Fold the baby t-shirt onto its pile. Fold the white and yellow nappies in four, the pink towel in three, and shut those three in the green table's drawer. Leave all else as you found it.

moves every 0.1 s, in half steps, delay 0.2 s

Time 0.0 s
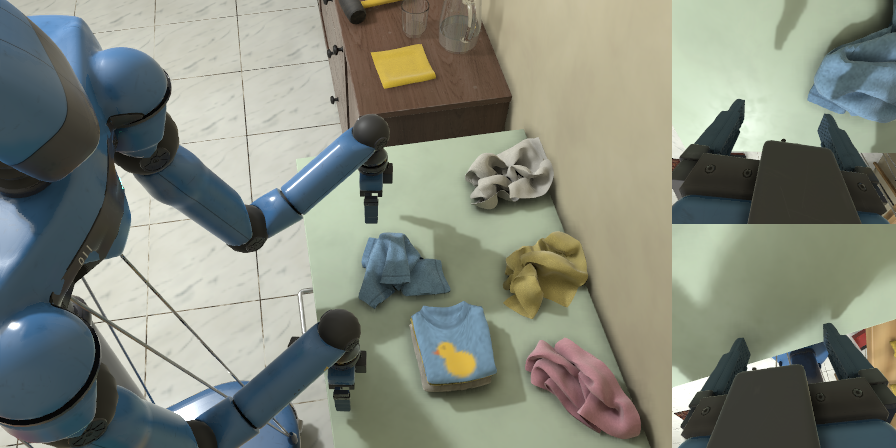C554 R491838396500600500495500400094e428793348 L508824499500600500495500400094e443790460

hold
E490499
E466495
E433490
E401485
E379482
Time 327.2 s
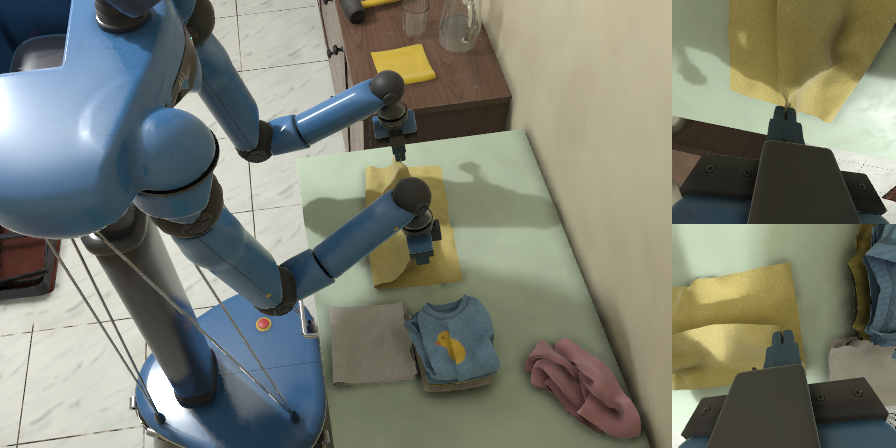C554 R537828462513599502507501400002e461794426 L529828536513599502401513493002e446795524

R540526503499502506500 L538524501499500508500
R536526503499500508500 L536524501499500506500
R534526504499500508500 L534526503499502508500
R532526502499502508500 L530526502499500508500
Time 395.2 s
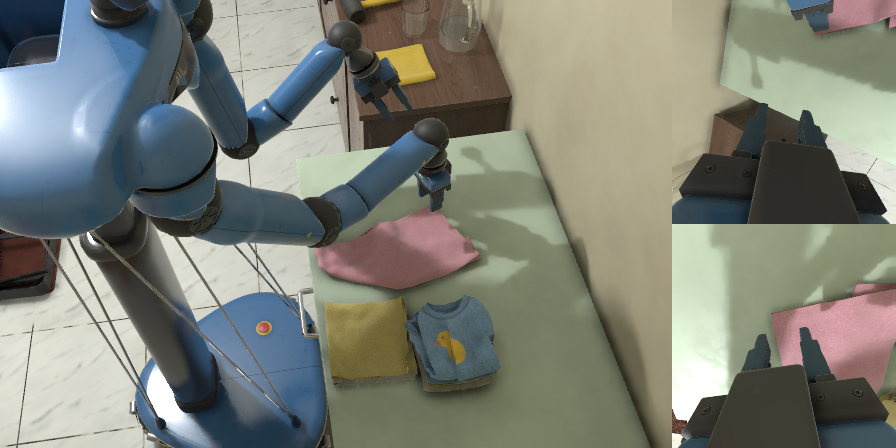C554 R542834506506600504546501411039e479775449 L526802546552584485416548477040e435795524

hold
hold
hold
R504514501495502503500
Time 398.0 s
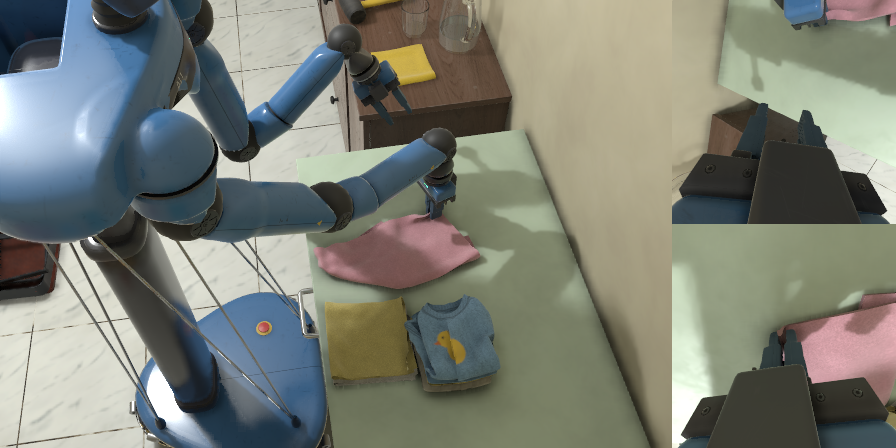C554 R545843504502600497544497410007e486768454 L526802546552584485416549477040e435794524

R501508490
hold
hold
hold
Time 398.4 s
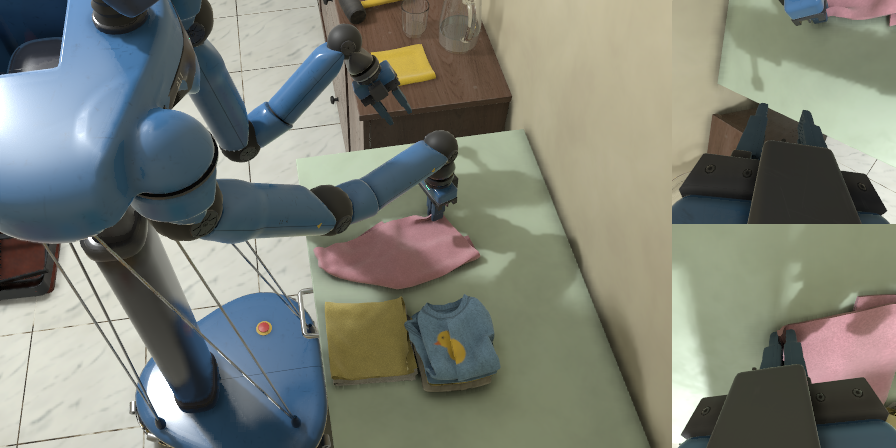C554 R546843503502600497544497410007e486769453 L526802546552584485416549477040e435794524

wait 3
R501488492500500498500 L503502496
R506468489503502494500 L503502494500498502500
R508454487503504492500 L503502492
R508450485503504490500 L505502493
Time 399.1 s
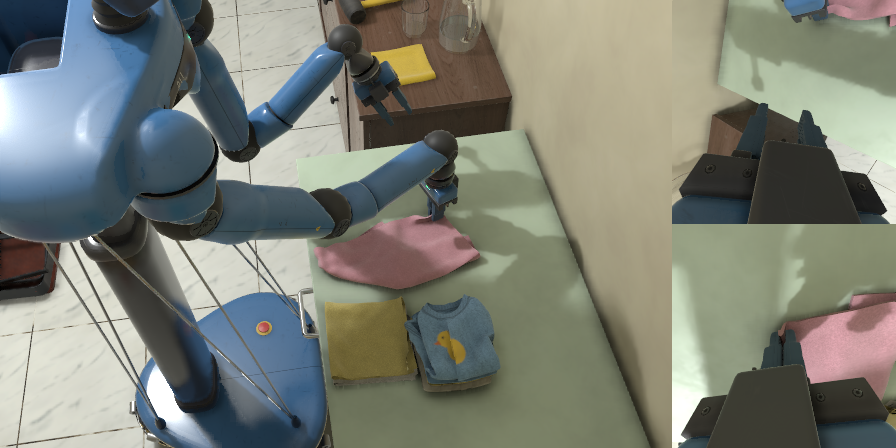C554 R546841502503600498544496410006e485770452 L526802545552584485416548477040e435794524

R508448485503502490500 L505504493500500502500
R508448483505502491500 L505504491
R509452479505504491500 L510506487497498504500
R510454471505506491500 L515510480499498506500
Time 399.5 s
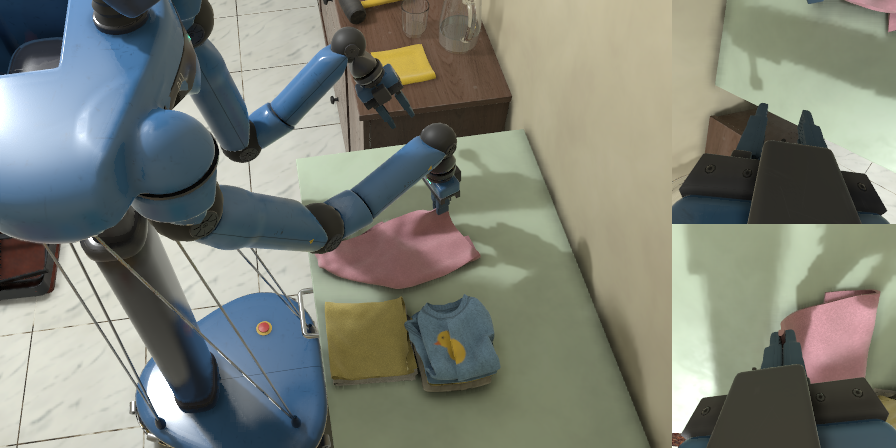C554 R548830499510599501542496409006e481775448 L528803544551585485415547476040e435794523

R513452463507506491500 L522512473501500508500
R514454457509506493500 L525514465501500510500
R512456453509506493500 L530516460500500512500
R513460449509506493500 L532520458500498512500
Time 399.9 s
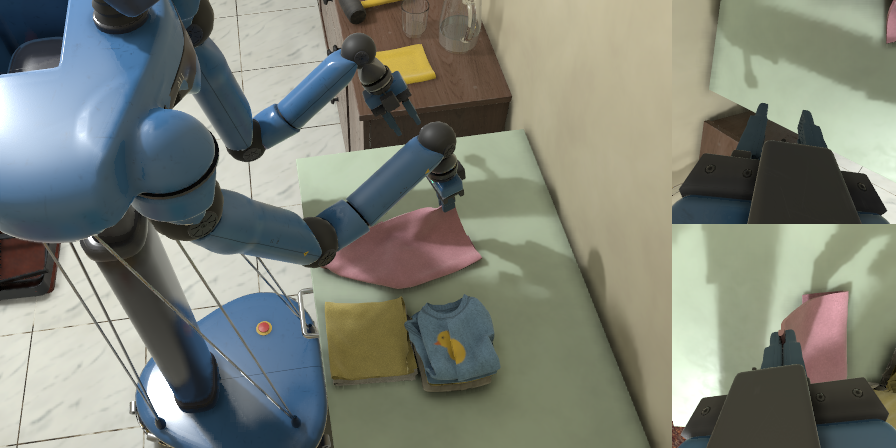C554 R551818491518598507537499407006e478780441 L532806538546588486412542475040e440794523

R515468450509506493500 L532520456500498512500
R515476450509508493500 L533520454500500512500
R513484449511508495500 L533518452502500512500
R515490450511508495500 L533518448502498512500
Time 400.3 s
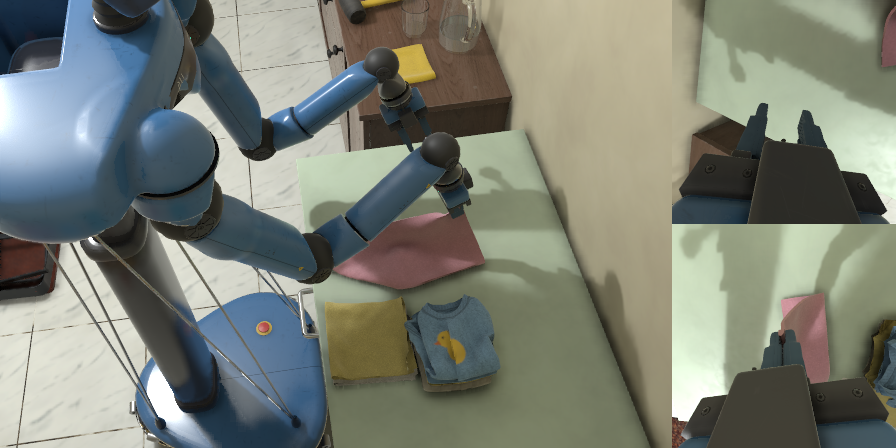C554 R554811480524596513533504406006e476783434 L539811528537592486409533475040e447792522

R515492450511508495500 L534520444500498514500
R515492448513508496500 L536520440500500514500
R513494449513508496500 L537520438502500512500
R513496451513508496500 L535522438502498512500
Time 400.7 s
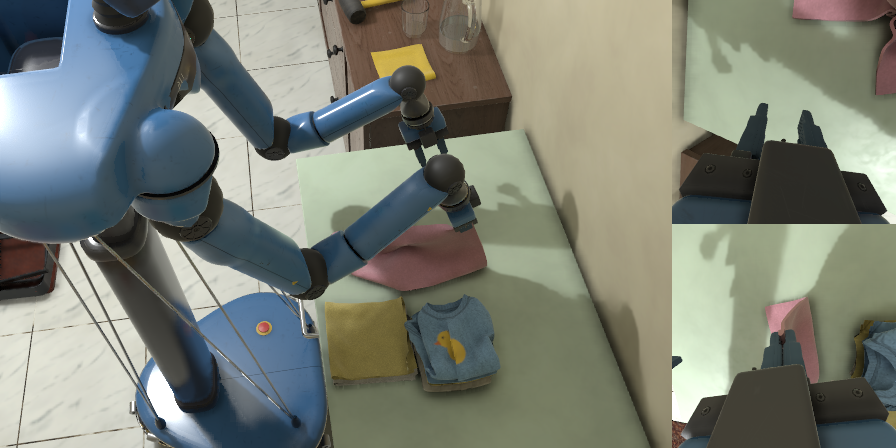C554 R557809470528594519528511405006e474785429 L546815517528595488406524474040e454790520

R512496457510508497500 L530522440502498512500
R511496463510506499500 L526522443502498512500
R508500471510504501500 L521524446503498510500
R505502476508504503500 L519526450503498508500
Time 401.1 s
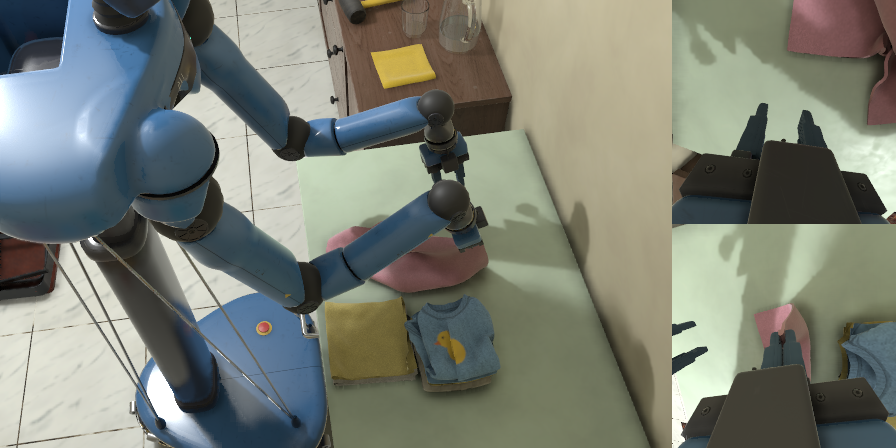C554 R560808459531591526522520405006e472788422 L554820502517598490405514474040e467784514

R505504478508504503500 L517528452503498508500
R505504480508502501500 L514528454503498508500
R502504484506502501500 L514524459503498506500
R502502486504502501500 L511518467501498504500
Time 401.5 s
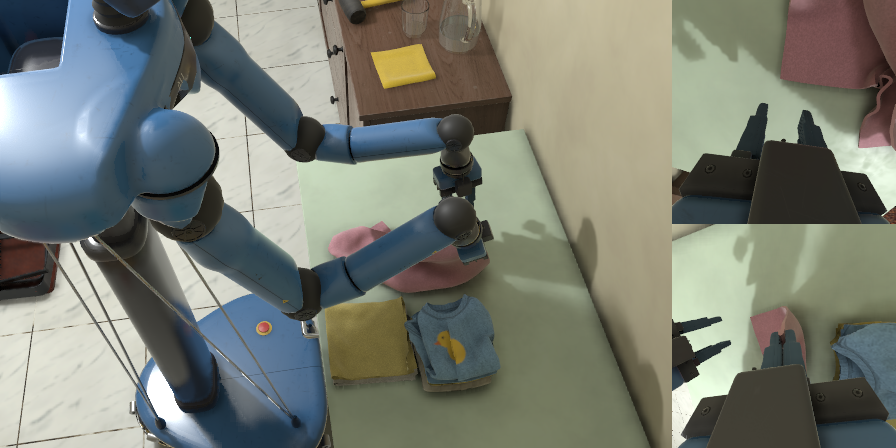C554 R561809454530590531520526406006e472788419 L558827491510599493404508472040e474779509

R501500494504502501500 L505510480
R500500498 L501502494500500502500
hold
hold
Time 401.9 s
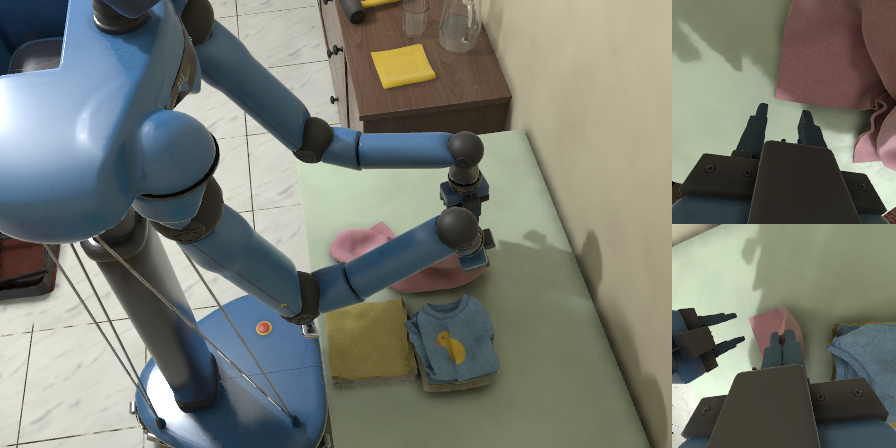C554 R561809452530589533519529406006e472788418 L559830487508599494404506472040e476777507

hold
hold
L501514494502498502500
L503528490505496507500
L508534487505496509500
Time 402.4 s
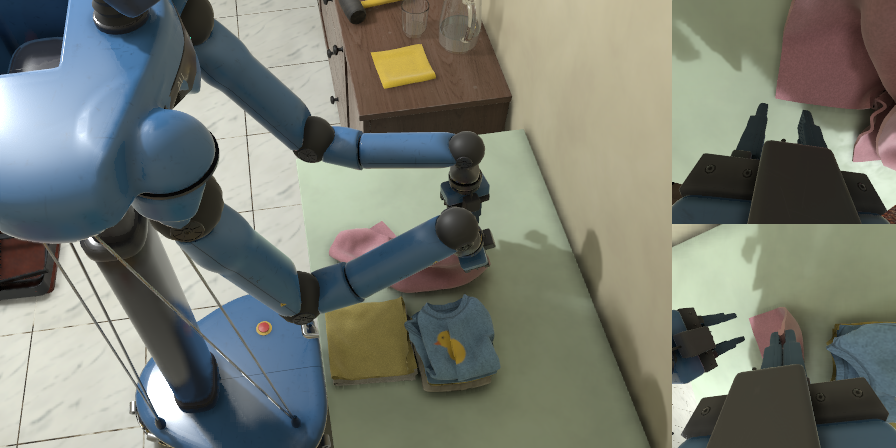C554 R561809452530589533519529406006e471788418 L560829487507600494404505472040e477777506

L508536485505496509500
L506534487505496509500
L505526491505496507500
L503514494
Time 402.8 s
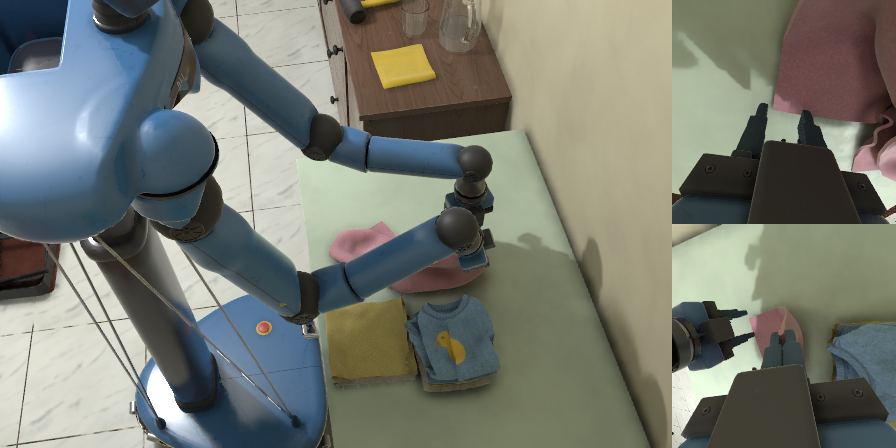C554 R561809452530589533518529406006e471788418 L561837484502600498405501469040e482772504

hold
hold
hold
L500510500
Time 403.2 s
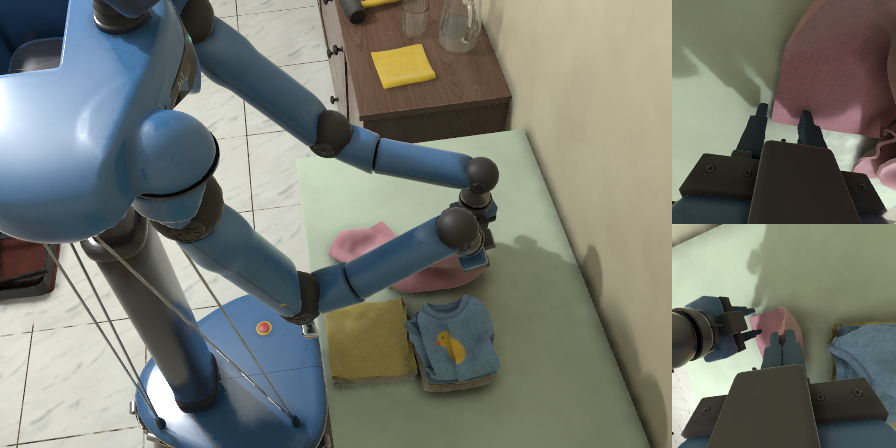C554 R561809452530589533519529406006e472788418 L562840483498600500406499467040e486768502

L500520500
L500516500
L500508500
L500504500
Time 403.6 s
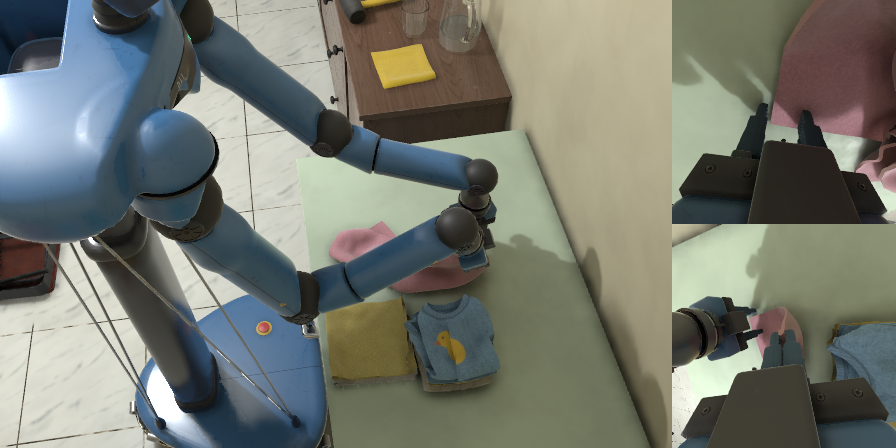C554 R561809452530589533519529406006e472788418 L561843483498600500406498467040e486767502

L500506500500500500497
hold
L498504500500500500491
L496504499
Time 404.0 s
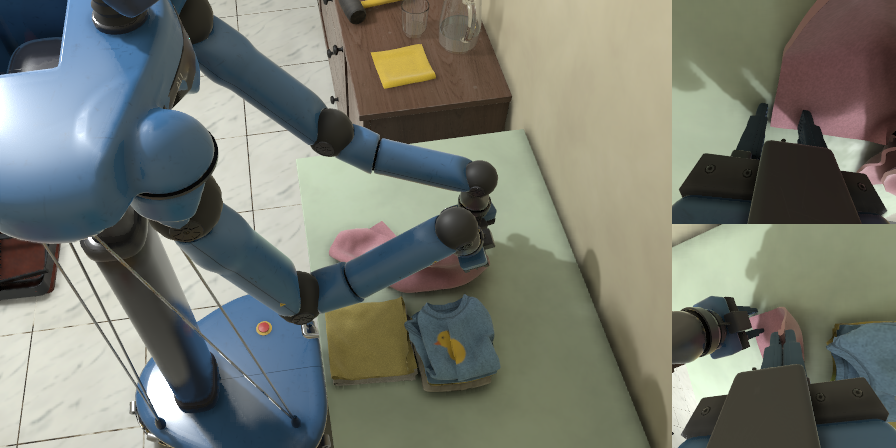C554 R561809452530589533519529406006e472788418 L562843483498600500406498467040e487767502

L494506499500500500490
L490506497500500500490
L490506499500500498490
L488506498
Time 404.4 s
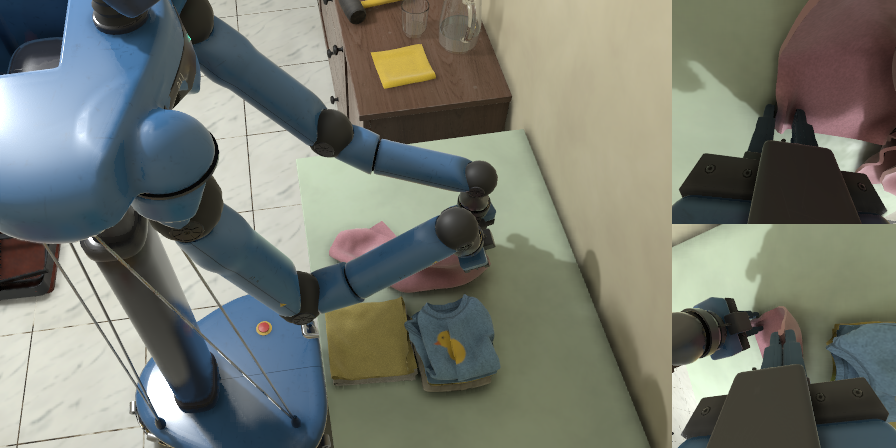C554 R561809452530589533519529406006e471788418 L561843482498600499406498467021e486767502

L490506499502500500496
L490506497
L490506497
L488506498
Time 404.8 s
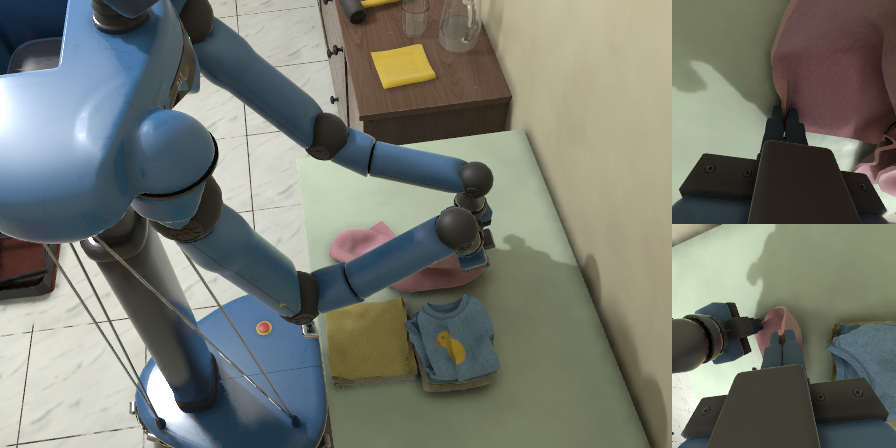C554 R561809452530589533519529406006e472788418 L559843482499600500406499467007e484770502

L490506499
L492506499
hold
hold
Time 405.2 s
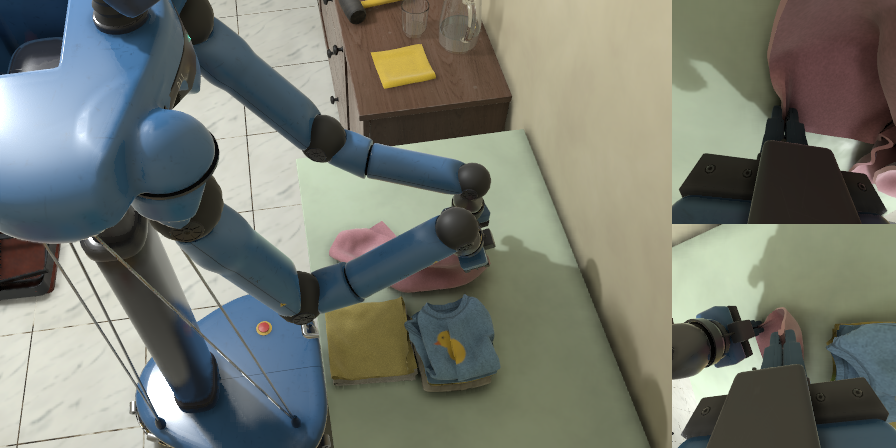C554 R561809452530589533519529406006e472788418 L558843481499600500406499467007e482771502

hold
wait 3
R500496502 L494480511499502494500
R499492504498500498500 L493452523498506484500
R499486506497502495500 L494434531497506479500
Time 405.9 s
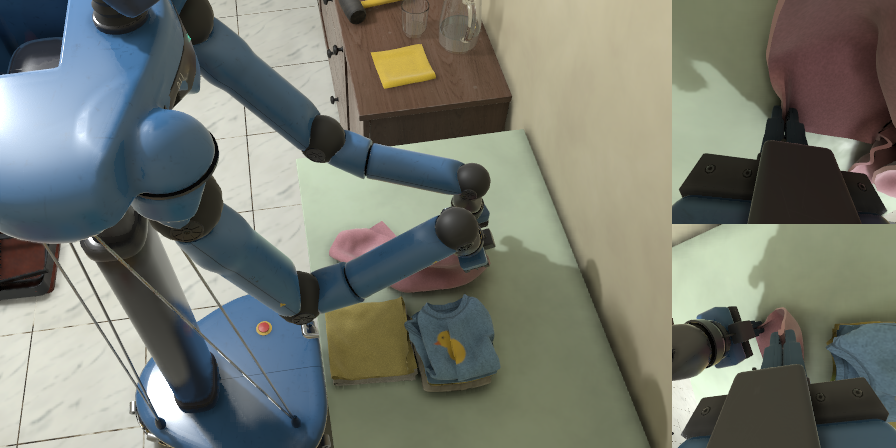C554 R561809452530589533519529406006e472788418 L558843481499600500406499467007e482771502

R497484508499502494500 L493430535499506478500
R498482512499502492500 L493430537503506478500
R500480514497502492500 L494434542505506476500
R500474518495504489500 L495436548505504476500
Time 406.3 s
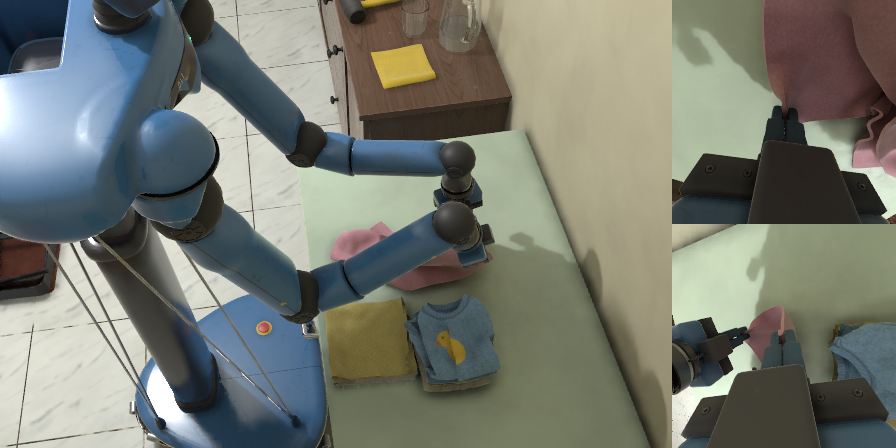C554 R561806453534589532519527405006e471789419 L556829488515599498405514472006e469782507

R499468522496504487500 L495436552505504476500
R498466526498504486500 L497434554505504475500
R498462528498506486500 L495436554505504475500
R498460526496506483500 L495434550505504476500
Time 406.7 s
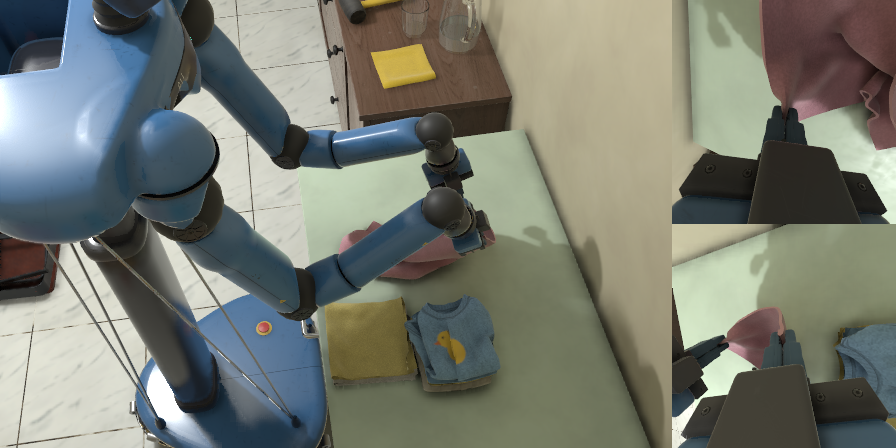C554 R561800458542586528518522404006e469789421 L555815498533595501408532476006e461787511

R501458524496504483500 L498432546505504478495
R500454526496504483500 L500430544507504479500
R502450527496506483500 L500428542509504479500
R502446527498506482500 L501424540509504479500
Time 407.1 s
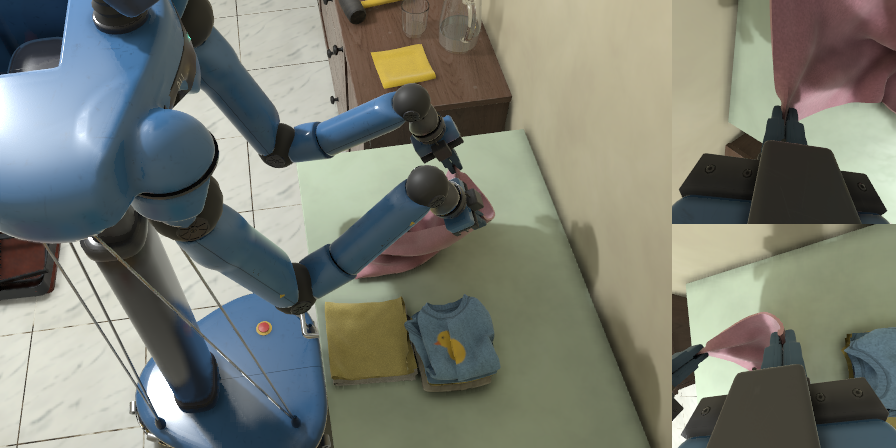C554 R561791463554581524517518403006e469789424 L555800509549587503415549480006e457789515

R502440529499504480500 L501422538509504479500
R502438529497504479500 L501420538509504481500
R502436527498506482500 L501422534508504483500
R503436523498504484500 L502424529508502483500
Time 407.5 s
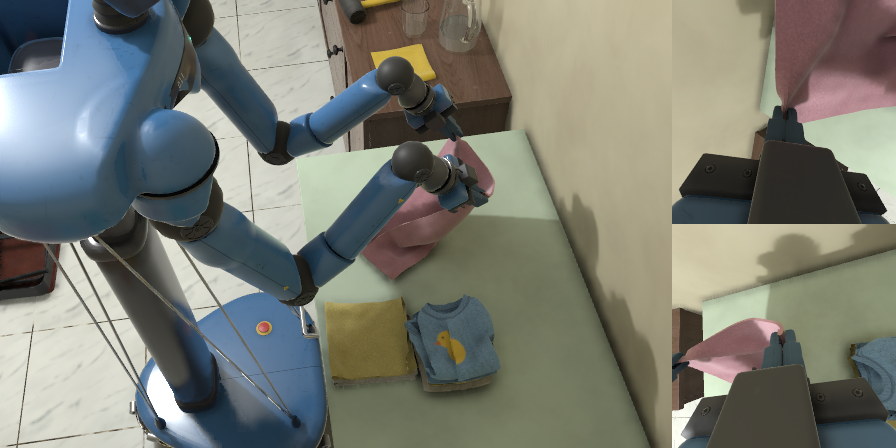C554 R562779470566573520516514402006e470787429 L555783518562578507423562487004e458788517

R504436519498504484500 L503424523506502483500
R504436515500504484500 L504426517504500484500
R506434513500502486500 L506428513502500484500
R507434509500502486500 L509428511502500486500
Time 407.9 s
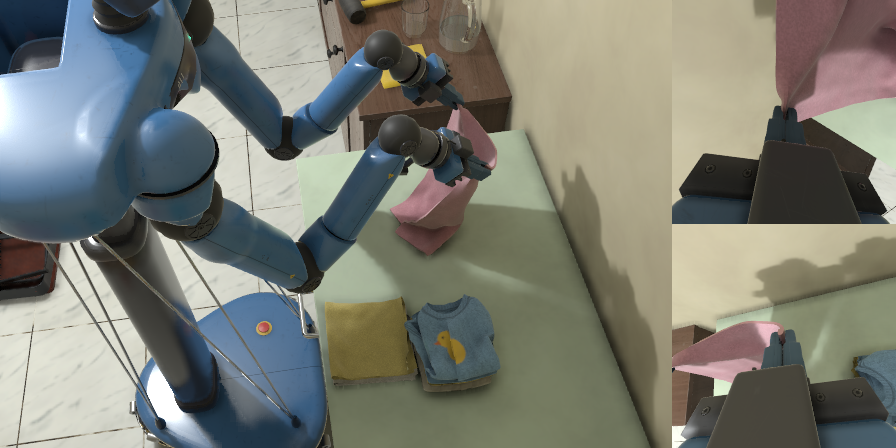C554 R562765474575564517513511401006e473785435 L555766524571570509431572491004e463786518

R509432509500502488500 L509428511502500486500
R509430509500502488500 L509428511502500486500
R509432507502502488500 L509430509502500488500
R509436507502500488500 L509434507502500488500
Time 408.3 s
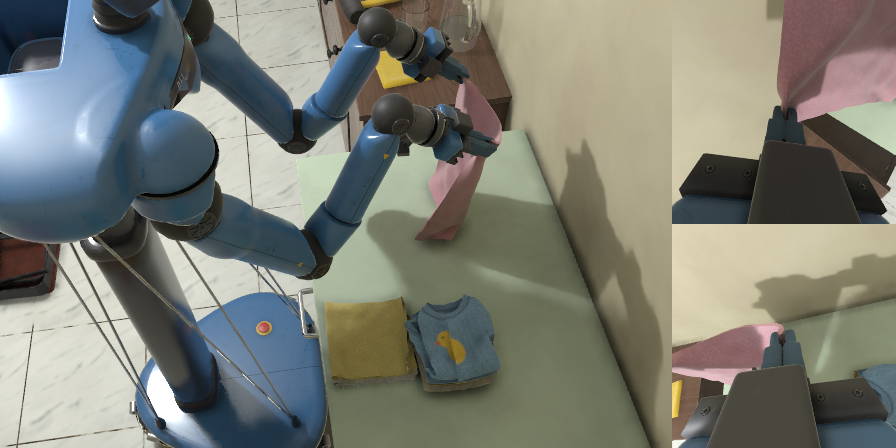C554 R564750477581556516513509401006e478780440 L557751527578562510439579492004e471782520

R509440507499500490500 L509440507502500488500
R507446505499502492500 L507448507501500490500
R505456505501502492500 L505456505501500492500
R504474503 L504474503
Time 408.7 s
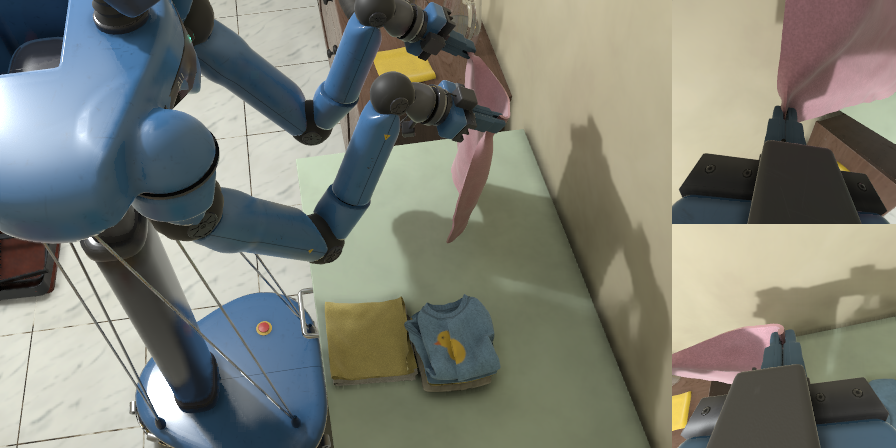C554 R566738478585550516513509401006e482776444 L559738528582556511445583493004e477778520

hold
L500498500
hold
hold
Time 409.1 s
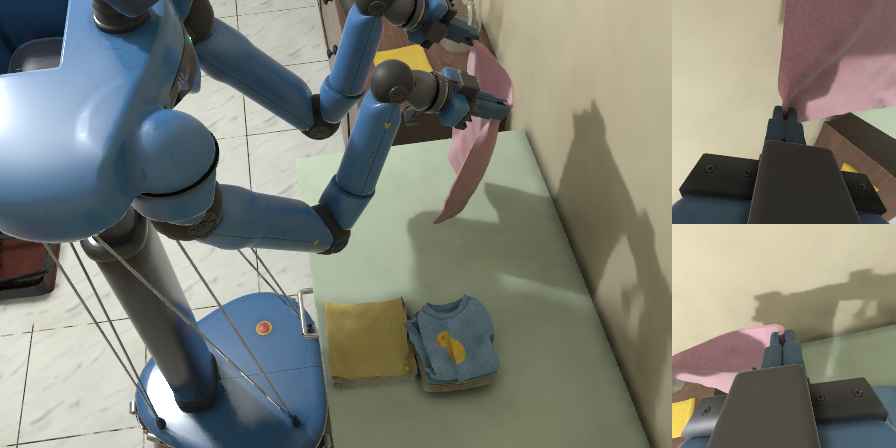C554 R567732479587547515513509401006e484774446 L560732529584553511447585493004e480775521

R498498500 L500496500
R498488500e500488500 L500488500e500488500
R500470500e500472500 L498472500e500472500
R498456500e502458502 L498456500e502460500
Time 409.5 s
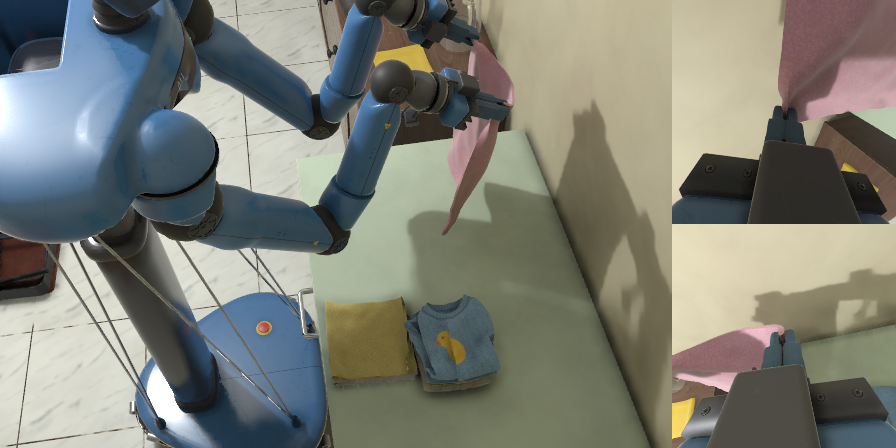C554 R567732479587547515513509401006e484773446 L560732529584553511447585493004e480774521

R498450500e503454505 L498450500e506454501
R498452500e504454503 L498452500e506456501
R500458500e502460500 L498458500e500460500
R500470500e495466495 L500470500e492468499
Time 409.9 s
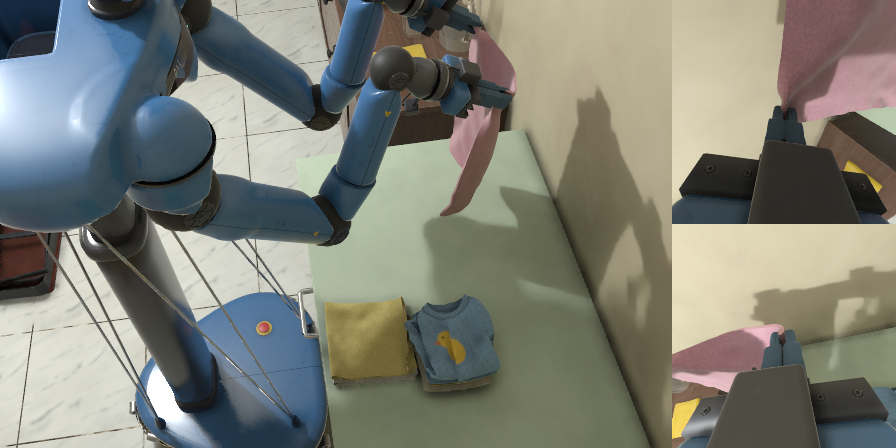C554 R567723479587547515513509401006e485766447 L560723529584553511447585493004e481767521

Re493482495 Le488482498
hold
hold
L500496500
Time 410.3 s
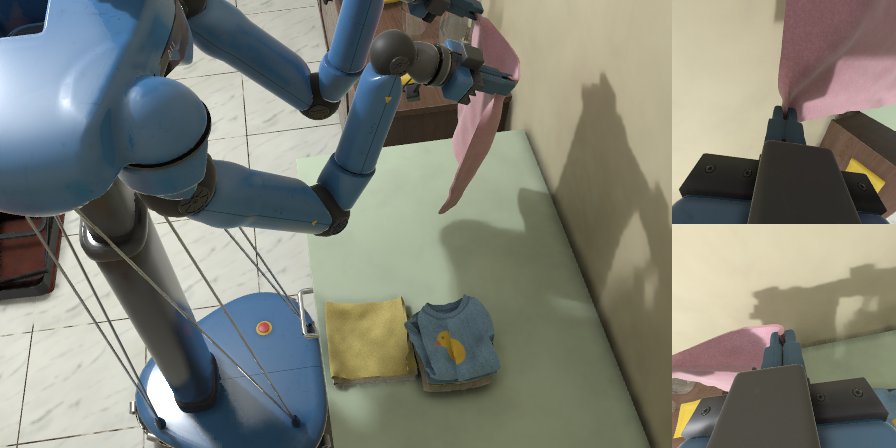C554 R567717479587547515513509401006e484759446 L560717529584553511447585493004e480760521

hold
hold
hold
hold
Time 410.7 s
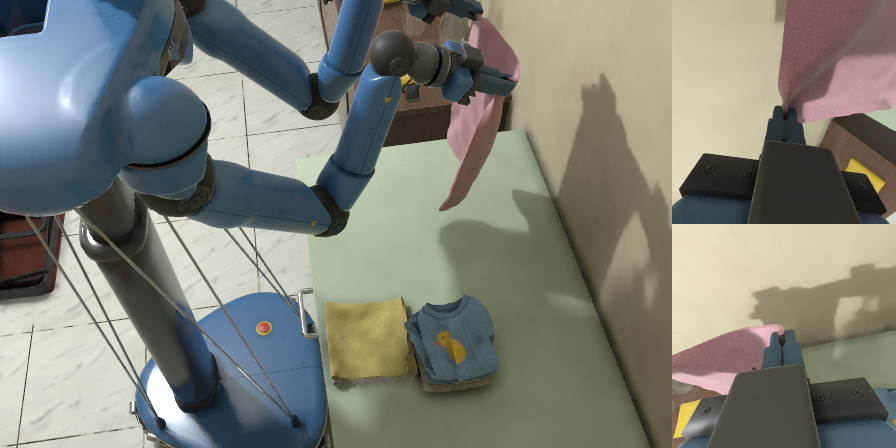C554 R567717479587547515513509401006e484759446 L560717529584553511447585493004e480760521

hold
hold
hold
hold
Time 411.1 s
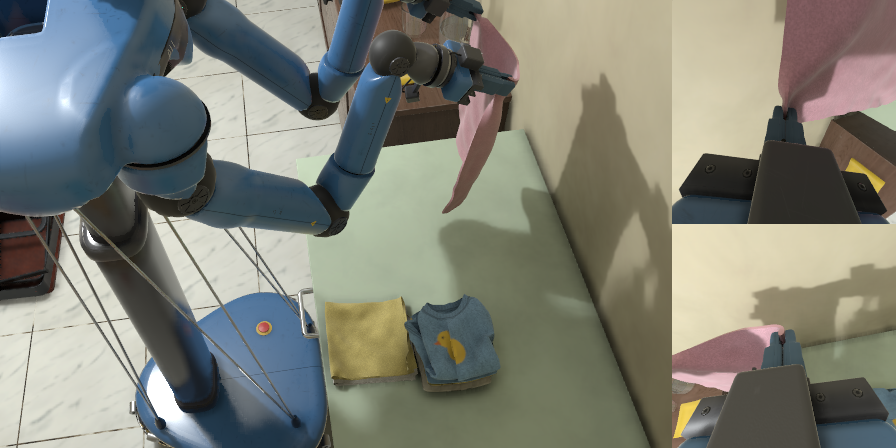C554 R567717479587547515513509401006e484759446 L560717529584553511447585493004e480760521

hold
hold
hold
hold
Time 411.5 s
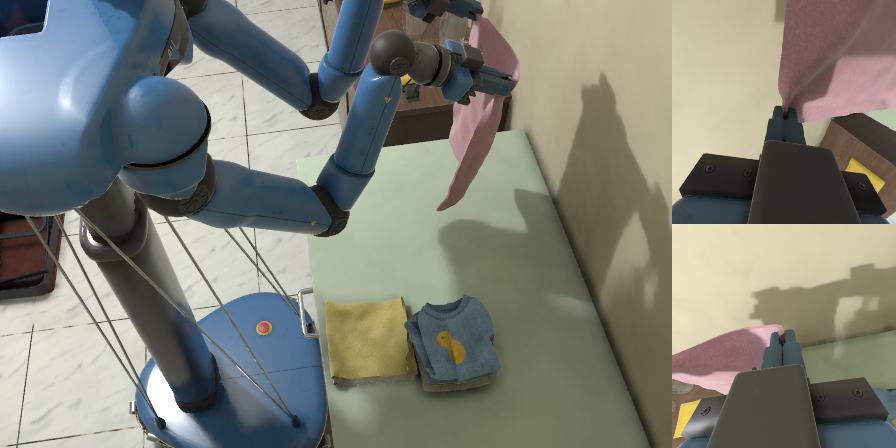C554 R567717479587547515513509401006e484759446 L560717529584553511447585493004e480760521

hold
hold
hold
hold
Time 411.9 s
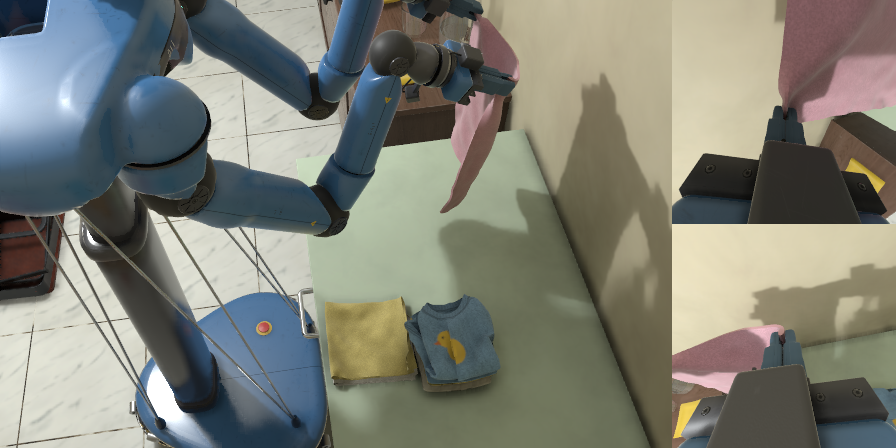C554 R567717479587547515513509401006e484759446 L560717529584553511447585493004e480760521

hold
hold
hold
hold
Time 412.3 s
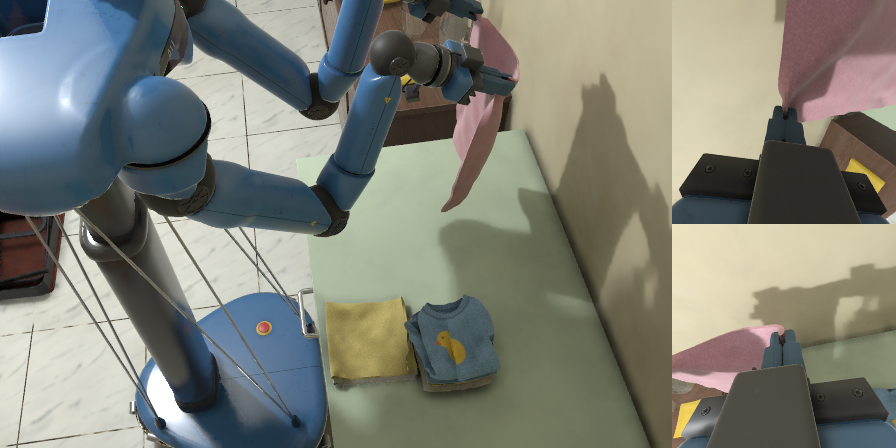C554 R567717479587547515513509401006e484759446 L560717529584553511447585493004e480760521

hold
hold
hold
hold
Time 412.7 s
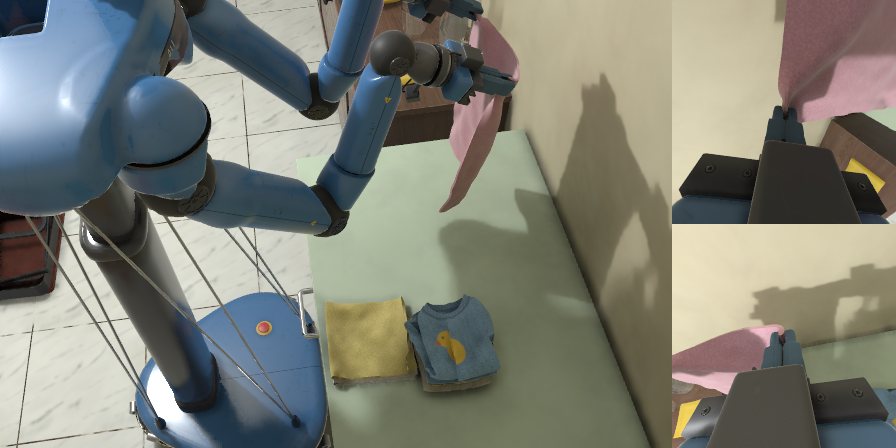C554 R567717479587547515513509401006e484759446 L560717529584553511447585493004e480760521

hold
hold
hold
hold
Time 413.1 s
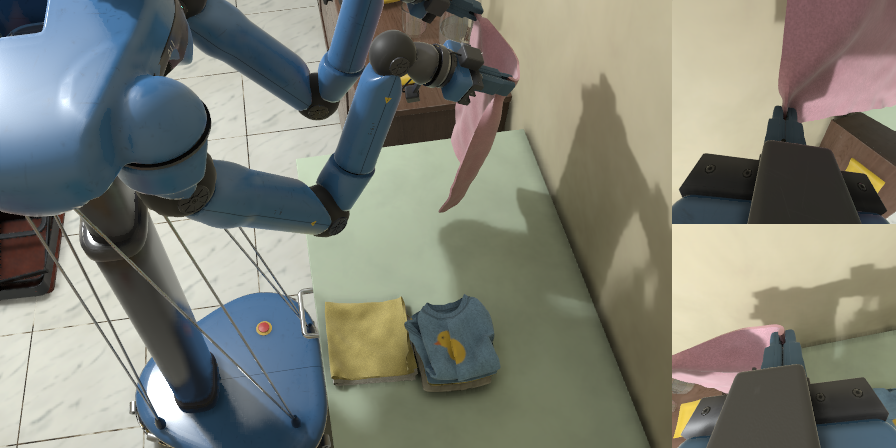C554 R567717479587547515513509401006e484759446 L560717529584553511447585493004e480760521

hold
hold
hold
hold
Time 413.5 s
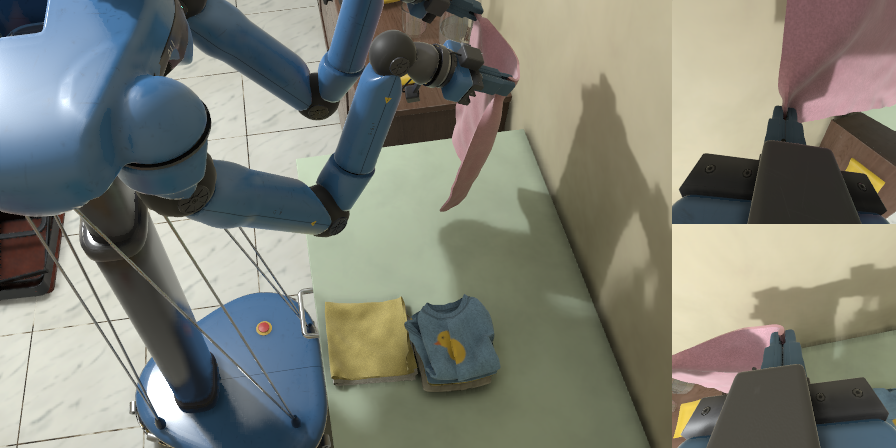C554 R567717479587547515513509401006e484759446 L560717529584553511447585493004e480760521

hold
hold
R506504499495492503500 L506504501
R512512500491486507500 L512512502500500500500
R514516498491482509500 L514516502500500502500
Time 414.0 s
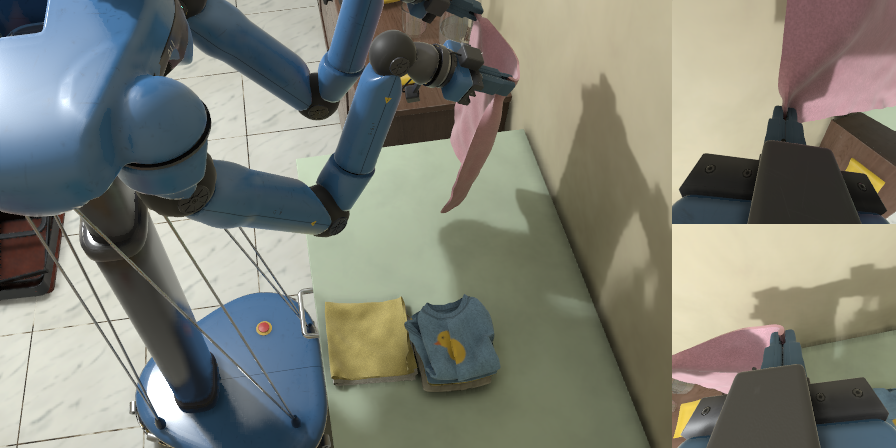C554 R567717479586548517515508401006e485759446 L560717529584553511447585493004e480760521

R516518498493480509500 L516516502
R518518500497478510500 L518516502
R518518500497478510500 L516516504500500502500
R516518498499476508500 L516516504
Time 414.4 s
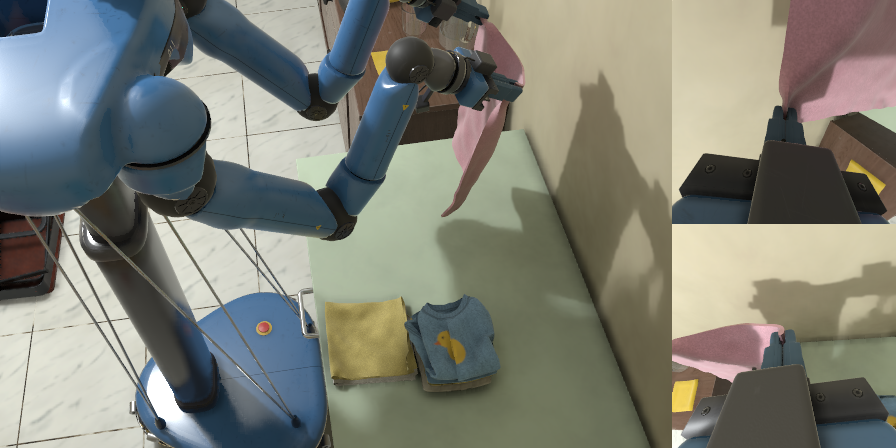C554 R571721479581554525527504404006e488758443 L563721530583554511446584493004e480761521

R516518498501474506500 L518516502
R518520500501474506500 L518518502500500502500
R518518500501474504500 L518518502
R518518500504472503500 L518518504500500502500
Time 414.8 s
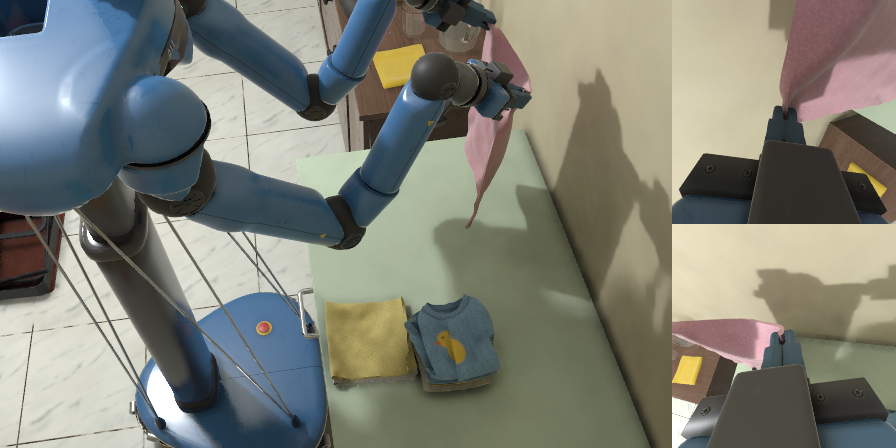C554 R575726479570559540546506411006e493757436 L568725531582556510444583493004e479761522

R518516500504472501500 L516518504
R516514500502472498500 L516516502
R514514500503472496500 L516516502500500502500
R514512500503472492500 L514514504
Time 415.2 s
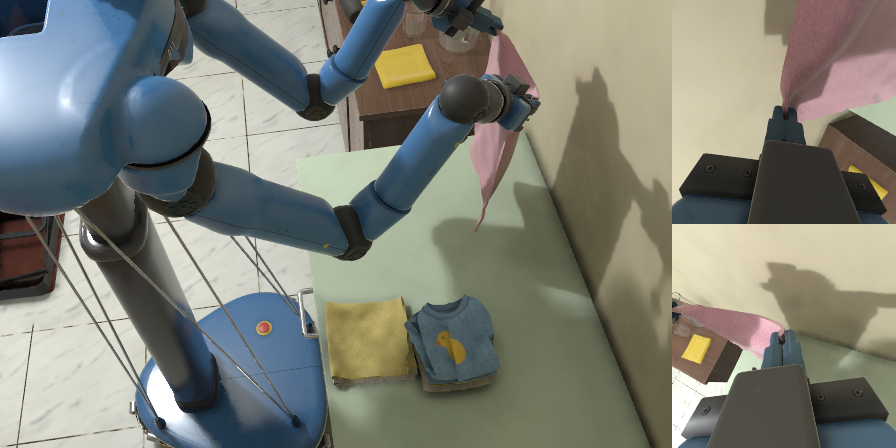C554 R579729479561559553561508421006e495756432 L571729531581557510443582493004e479761522

R514512500501474490500 L514512504
R510510501499474490500 L512512502500500500500
R508508501500476488500 L510508501
R504504499499486492500 L504504501
